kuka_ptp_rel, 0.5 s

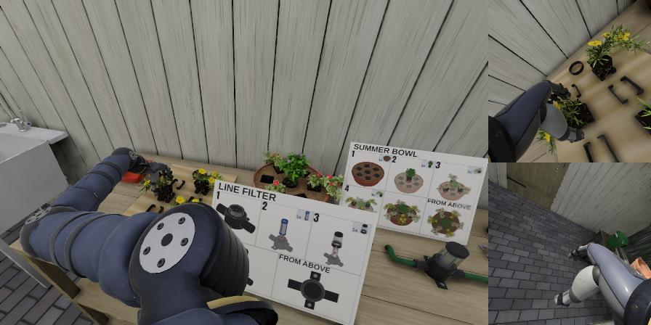R joints 94 123 -64 114 77 -89 43, 254 -632 368, 4 4 -100, 58 -82 -1, 86, tips 15 -4 124, 21 97 126, 4 97 125, -13 98 122, -28 98 106. L joints 112 145 -103 69 92 -51 -29, -14 799 82, 2 -2 -100, -63 -78 0, 78, tips 15 -1 124, 21 -93 126, 4 -94 125, -13 -93 122, -27 -91 108. Torso joints 717. Base. Head 70 35. Camera 80 83 646, 28 77 -57, 94 -34 0

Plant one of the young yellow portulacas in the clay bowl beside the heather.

R: PTP_REL {A1 0.00, A2 0.01, A3 0.08, A4 0.10, A5 0.01, A6 -0.08, A7 0.06}
L: PTP_REL {A1 0.93, A2 -0.07, A3 -0.88, A4 -0.74, A5 -0.11, A6 0.55, A7 -0.66}
L: GRIP(52.3)
L: SET_thumb({thumb_x 0.1, thumb_y -13.7, thumb_z -0.5})
L: SET_index({index_x -0.1, index_y 7.7, index_z -0.5})
L: SET_middle({middle_x 0.0, middle_y 4.5, middle_z 0.0})
L: SET_ring({ring_x 0.0, ring_y 4.8, ring_z 0.0})
L: SET_little({little_x -0.1, little_y 3.3, little_z 1.5})
